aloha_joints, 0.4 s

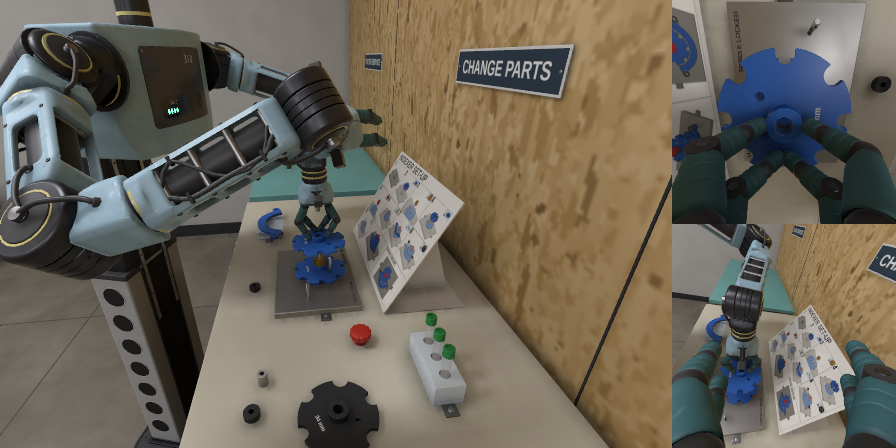R joints 36 43 -21 100 115 -80 17, 478 -117 1247, -1 93 -36, 96 12 27, 112, tips 19 -66 131, 19 66 131, -19 66 131, -19 -66 131. L joints 71 28 -98 106 -112 79 -81, 388 51 984, 1 1 -100, -95 -30 -2, 29, tips 19 22 130, 19 -23 131, -19 -6 131, -19 5 131. Torso joints 871. Base. Camera 572 -699 1378, -16 88 -44, 98 17 -1
[1.240, 0.488, -1.705, 1.850, -1.956, 1.385, -1.420, 0.26, 0.019, 0.022, 0.130, 0.019, -0.023, 0.131, -0.019, -0.006, 0.131, -0.019, 0.005, 0.131, 0.627, 0.756, -0.366, 1.739, 2.001, -1.390, 0.289, 1.00, 0.019, -0.066, 0.131, 0.019, 0.066, 0.131, -0.019, 0.066, 0.131, -0.019, -0.066, 0.131, 0.871, 0.000, 0.000, 0.000]

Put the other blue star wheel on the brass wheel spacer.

[1.221, 0.492, -1.713, 1.828, -1.968, 1.358, -1.431, 0.13, 0.019, 0.014, 0.128, 0.019, -0.009, 0.126, -0.019, 0.008, 0.123, -0.019, -0.011, 0.123, 0.626, 0.756, -0.365, 1.740, 2.001, -1.390, 0.289, 1.00, 0.019, -0.066, 0.131, 0.019, 0.066, 0.131, -0.019, 0.066, 0.131, -0.019, -0.066, 0.131, 0.871, 0.000, 0.000, 0.000]
